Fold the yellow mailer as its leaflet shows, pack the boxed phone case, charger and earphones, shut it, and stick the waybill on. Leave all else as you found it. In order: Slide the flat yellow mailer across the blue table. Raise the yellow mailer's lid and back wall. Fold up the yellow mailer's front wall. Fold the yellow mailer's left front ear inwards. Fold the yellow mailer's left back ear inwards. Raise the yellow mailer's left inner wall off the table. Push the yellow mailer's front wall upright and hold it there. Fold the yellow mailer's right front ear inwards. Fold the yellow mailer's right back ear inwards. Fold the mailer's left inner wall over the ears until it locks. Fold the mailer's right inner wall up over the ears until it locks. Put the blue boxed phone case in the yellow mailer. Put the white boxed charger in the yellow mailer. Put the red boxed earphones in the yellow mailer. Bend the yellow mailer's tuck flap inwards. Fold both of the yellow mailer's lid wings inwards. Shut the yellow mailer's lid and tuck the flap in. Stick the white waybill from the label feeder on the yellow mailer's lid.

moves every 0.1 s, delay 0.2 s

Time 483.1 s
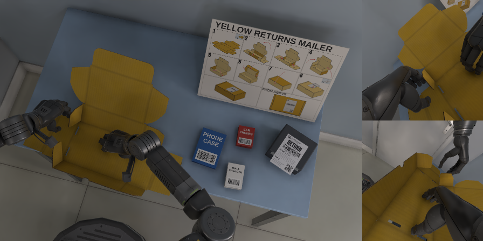C571 R455824327500600501406500535085t514499625i521598626m504600625r487599622l472599605e528768262 L409810350505600502455504411036t516479624i521428625m504427625r488427622l472425610e323778299

Rt501502500 L477502515492497505500
L479507516492497506500
Rt501500500 L483512517492497506500
R502510497t501499500i500501500 L488517517492497505500
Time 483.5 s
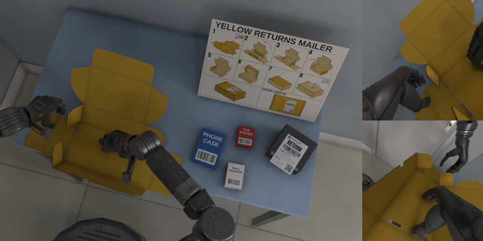C571 R455824327500600501406500535084t515500625i521596626m504601625r487599622l472599605e528768262 L403810354501600494457494410036t516479624i521428625m504427625r488427622l472425610e322775300

R502507497500500503500t501498500 L494521515492498505500
R502503498501500506500m500501501 L498522514493498505500
R502499498502500508500t501498500m500501500 L500519508e511500506
R502497498503500508500t501496499i500501499m500497499 L500513502499499501500
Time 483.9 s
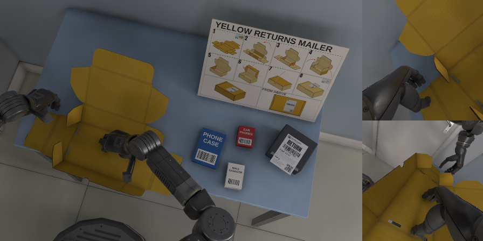C571 R455824327499600501406498535085t514499625i521597626m504601625r487599622l472599605e528768262 L397818360493598481462480410036t516479624i521428625m504427625r488427622l472425610e326774303

R501498498502500506500t500496499m500497500 L499506497
R500499498t500495499 L499501494
Ri500501500 L497500491
L496500489
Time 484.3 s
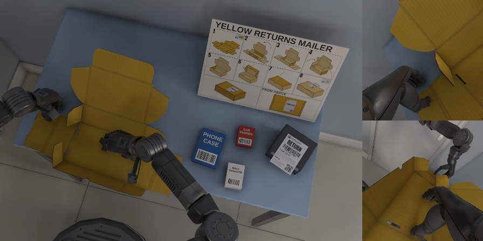C571 R456823327490599504407489535087t515497625i521597625m504599625r487599622l472599605e530769258 L397824362491597477464476410036t516479624i521428625m504427625r488427622l472425610e329775304

L495500488500498501500i501500500
L495500487500496501500
L495500487500496500500
Rt501501500 L494500488500496500500
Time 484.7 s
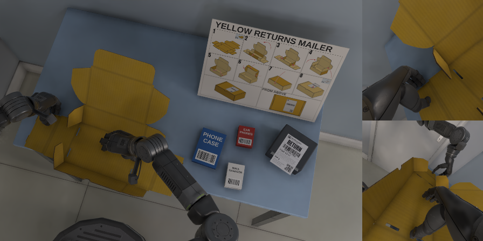C571 R455823327489599504407488535090t515493624i521598625m504599626r487599622l472599605e530770258 L395824359491597478465476409036t516479624i521428625m504427625r488427622l472425610e326775302

L495500488499495500500
Rt501502500 L496500489499496500500
hold
R500500499t500503501 Li499500501
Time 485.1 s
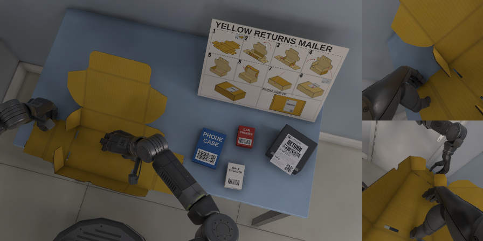C571 R455823327489599504407488535091t515493624i521598625m504599626r487599622l472599605e530770258 L393824354492597477471476407036t516479624i522428625m504427625r488427622l472425610e322776300

R500503500499499497500 L499496499503502499500
R500507500498499494500t500503501 L497491500506505498500
R499510500498499493500 L497488501507506498500
R500512500498498493500 L497489501506505498500i500500499
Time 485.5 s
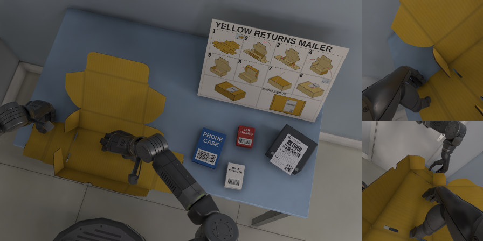C571 R456823327491600503407490534090t516494624i521598625m504599626r487599622l472599605e530769259 L392823352493597478472477407036t516479624i521427626m504427625r488427622l472425610e321776299

R501511500498499496500t498503500 L499493500504503499500
R503510498499500498500t498504500
Rt497503500
Rt497503501m499499501 L501499501
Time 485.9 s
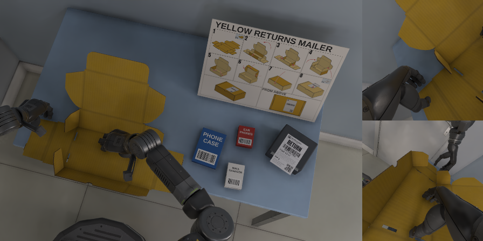C571 R455825328499600501406499533090t517494624i521598625m505599624r487599622l472599605e527768263 L391819353495599487465486407036t516479624i521428625m504427625r488427622l472425610e317774297

L501499500500501499500
L502495494502506496500
Rt497503501m499498502 L502492487505512493500
L500490483507514491500
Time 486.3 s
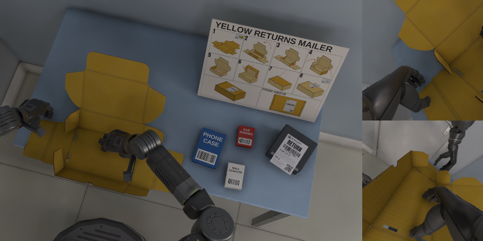C571 R455825328499600501406499533089t516495624i521598625m504600624r487599622l472599605e528768262 L391819353495599488464487408036t516479624i521427625m504427625r488427622l472425610e317774296

L497491482507514490500
Rt497503500 L494492483507514490500
Rm499498502 L491493484507514491500
L488494485507514491500
